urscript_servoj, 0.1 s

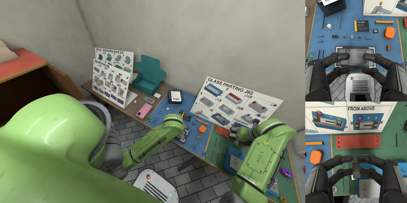R joints 7 -26 94 46 143 114 -134, 553 -252 110, 34 -3 -94, -1 -100 3, 8, tips 18 -14 129, 18 10 128, -18 15 131, -18 -15 131. L joints -28 -49 73 99 26 -117 153, 428 80 109, 50 0 -87, 0 -100 0, 27, tips 18 21 131, 18 -21 130, -18 -21 130, -18 21 131. Torso joints 709. Base. Camera 97 45 700, 54 35 -76, 54 -84 0
servoj([0.1224, -0.4607, 1.6372, 0.7951, 2.4951, 1.9874, -2.3371]) # right
rq_move(240) # right
set_thumb([0.018, -0.014, 0.129]) # right
set_index([0.018, 0.010, 0.128]) # right
set_middle([-0.018, 0.015, 0.131]) # right
set_ring([-0.018, -0.015, 0.131]) # right
servoj([-0.4943, -0.8556, 1.2725, 1.7210, 0.4452, -2.0418, 2.6683]) # left
rq_move(201) # left
set_thumb([0.018, 0.021, 0.131]) # left
set_index([0.018, -0.021, 0.130]) # left
set_middle([-0.018, -0.021, 0.130]) # left
set_ring([-0.018, 0.021, 0.131]) # left
set_torso([0.709])
set_base([0.000, 0.000, 0.0000])

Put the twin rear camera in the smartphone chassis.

servoj([0.1238, -0.4576, 1.6355, 0.7928, 2.4967, 1.9869, -2.3379]) # right
set_thumb([0.018, -0.013, 0.129]) # right
set_index([0.018, 0.010, 0.129]) # right
set_middle([-0.018, 0.010, 0.128]) # right
set_ring([-0.018, -0.010, 0.128]) # right
servoj([-0.4956, -0.8532, 1.2731, 1.7177, 0.4446, -2.0427, 2.6696]) # left
set_index([0.018, -0.022, 0.131]) # left
set_middle([-0.018, -0.022, 0.131]) # left
set_base([-0.004, 0.028, 0.0000])
